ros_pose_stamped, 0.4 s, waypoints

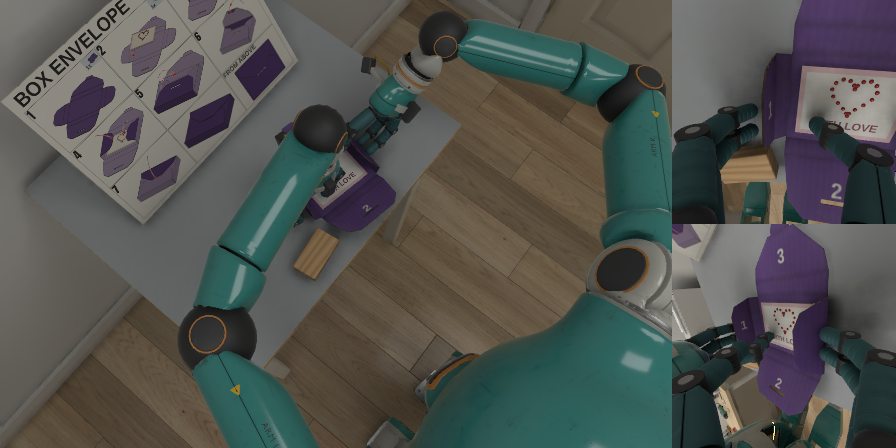R 527 -195 860, 9 67 -73, -9 -73 -68, 73, tips 0 -46 146, 12 44 146, -12 46 146. L 517 -79 825, 1 13 -99, -7 -99 -13, 52, tips 0 35 145, 12 -34 147, -12 -34 146. Base. Camera 258 115 1748, 21 -21 -96, -70 -71 0
right_pose: {position: {x: 0.5271, y: -0.1951, z: 0.8605}, orientation: {x: -0.930, y: 0.058, z: -0.026, w: 0.363}}
right_gripper: {position: 0.0733}
right_thumb: {thumb_x: 0.0000, thumb_y: -0.0456, thumb_z: 0.1457}
right_index: {index_x: 0.0115, index_y: 0.0440, index_z: 0.1462}
right_middle: {middle_x: -0.0115, middle_y: 0.0456, middle_z: 0.1465}
left_pose: {position: {x: 0.5169, y: -0.0793, z: 0.8251}, orientation: {x: -0.997, y: 0.037, z: -0.003, w: 0.063}}
left_gripper: {position: 0.0520}
left_thumb: {thumb_x: 0.0000, thumb_y: 0.0347, thumb_z: 0.1453}
left_index: {index_x: 0.0115, index_y: -0.0344, index_z: 0.1469}
left_middle: {middle_x: -0.0115, middle_y: -0.0345, middle_z: 0.1465}
base: {forward: 0.0000, left: 0.0000, turn_left: 0.000}

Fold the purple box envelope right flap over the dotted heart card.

right_pose: {position: {x: 0.5288, y: -0.1891, z: 0.8606}, orientation: {x: -0.929, y: 0.068, z: -0.030, w: 0.363}}
right_gripper: {position: 0.0712}
right_thumb: {thumb_x: 0.0000, thumb_y: -0.0454, thumb_z: 0.1457}
right_index: {index_x: 0.0115, index_y: 0.0447, index_z: 0.1463}
right_middle: {middle_x: -0.0115, middle_y: 0.0420, middle_z: 0.1466}
left_pose: {position: {x: 0.5168, y: -0.0779, z: 0.8203}, orientation: {x: -0.997, y: 0.037, z: -0.001, w: 0.068}}
left_gripper: {position: 0.0550}
left_thumb: {thumb_x: 0.0000, thumb_y: 0.0376, thumb_z: 0.1462}
left_index: {index_x: 0.0115, index_y: -0.0338, index_z: 0.1464}
left_middle: {middle_x: -0.0115, middle_y: -0.0342, middle_z: 0.1469}
